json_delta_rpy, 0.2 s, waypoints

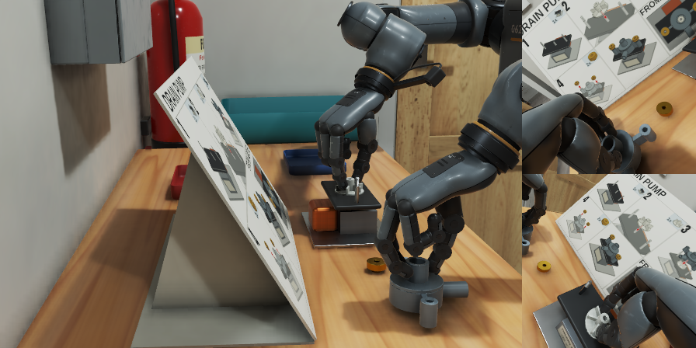R 565 197 85, 1 2 -100, 95 31 1, 6, tips 17 30 124, 25 60 125, 6 44 66, -13 42 59. L 567 458 56, 1 -1 -100, -99 13 -1, 18, tips 17 -30 123, 25 -64 124, 6 -64 124, -14 -43 56. Camera 858 1059 341, -18 -95 -27, -98 19 -2

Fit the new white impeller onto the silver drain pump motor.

{"right": {"position": {"x": 0.1, "y": 0.2, "z": 1.3}, "rotation": {"roll": 0.0, "pitch": 0.1, "yaw": 0.0}, "grip": 0.16, "thumb": {"thumb_x": 0.0, "thumb_y": -6.6, "thumb_z": 0.0}, "index": {"index_x": 1.0, "index_y": 8.0, "index_z": -0.5}, "middle": {"middle_x": 0.0, "middle_y": 0.0, "middle_z": 3.5}, "ring": {"ring_x": 0.0, "ring_y": -0.5, "ring_z": 2.5}}, "left": {"position": {"x": 0.2, "y": -0.2, "z": 0.1}, "grip": 0.03, "thumb": {"thumb_x": 1.9, "thumb_y": -15.9, "thumb_z": -4.9}, "index": {"index_x": -0.9, "index_y": 8.9, "index_z": -2.1}, "middle": {"middle_x": 0.0, "middle_y": 7.7, "middle_z": -2.9}, "ring": {"ring_x": 0.2, "ring_y": 0.4, "ring_z": 0.4}}}
